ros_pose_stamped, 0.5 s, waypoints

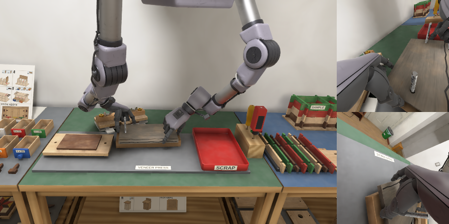R 109 -71 905, 37 3 -93, -7 100 0, 55, tips 16 -2 125, 25 94 126, 5 44 70, -11 40 61, -27 38 56. L 300 42 902, -37 -2 -93, -25 97 7, 55, tips 12 1 124, 25 -95 126, 5 -44 70, -11 -40 62, -27 -38 56. Base. Camera -561 546 1467, 67 -60 -44, -65 -76 5
right_pose: {position: {x: 0.1087, y: -0.0710, z: 0.9054}, orientation: {x: -0.035, y: 0.981, z: 0.008, w: 0.190}}
right_gripper: {position: 0.0551}
right_thumb: {thumb_x: 0.0162, thumb_y: -0.0015, thumb_z: 0.1246}
right_index: {index_x: 0.0247, index_y: 0.0936, index_z: 0.1261}
right_middle: {middle_x: 0.0050, middle_y: 0.0435, middle_z: 0.0698}
right_ring: {ring_x: -0.0114, ring_y: 0.0401, ring_z: 0.0614}
right_little: {little_x: -0.0271, little_y: 0.0377, little_z: 0.0558}
left_pose: {position: {x: 0.3002, y: 0.0424, z: 0.9018}, orientation: {x: 0.129, y: -0.973, z: -0.012, w: 0.189}}
left_gripper: {position: 0.0550}
left_thumb: {thumb_x: 0.0121, thumb_y: 0.0008, thumb_z: 0.1245}
left_index: {index_x: 0.0248, index_y: -0.0946, index_z: 0.1262}
left_middle: {middle_x: 0.0050, middle_y: -0.0439, middle_z: 0.0698}
left_ring: {ring_x: -0.0114, ring_y: -0.0398, ring_z: 0.0617}
left_little: {little_x: -0.0271, little_y: -0.0375, little_z: 0.0560}
base: {forward: 0.0000, left: 0.0000, turn_left: 0.000}

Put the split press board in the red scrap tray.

right_pose: {position: {x: 0.1108, y: -0.0708, z: 0.9162}, orientation: {x: -0.035, y: 0.981, z: 0.008, w: 0.191}}
right_gripper: {position: 0.0402}
right_thumb: {thumb_x: 0.0149, thumb_y: 0.0117, thumb_z: 0.1253}
right_index: {index_x: 0.0239, index_y: 0.0837, index_z: 0.1269}
right_middle: {middle_x: 0.0050, middle_y: 0.0435, middle_z: 0.0654}
right_ring: {ring_x: -0.0114, ring_y: 0.0412, ring_z: 0.0572}
right_little: {little_x: -0.0271, little_y: 0.0382, little_z: 0.0529}
left_pose: {position: {x: 0.2978, y: 0.0418, z: 0.9121}, orientation: {x: 0.129, y: -0.973, z: -0.010, w: 0.193}}
left_gripper: {position: 0.0405}
left_thumb: {thumb_x: 0.0172, thumb_y: -0.0102, thumb_z: 0.1255}
left_index: {index_x: 0.0241, index_y: -0.0859, index_z: 0.1270}
left_middle: {middle_x: 0.0050, middle_y: -0.0439, middle_z: 0.0654}
left_ring: {ring_x: -0.0114, ring_y: -0.0409, ring_z: 0.0578}
left_little: {little_x: -0.0271, little_y: -0.0380, little_z: 0.0530}
base: {forward: 0.0001, left: 0.0004, turn_left: 0.000}
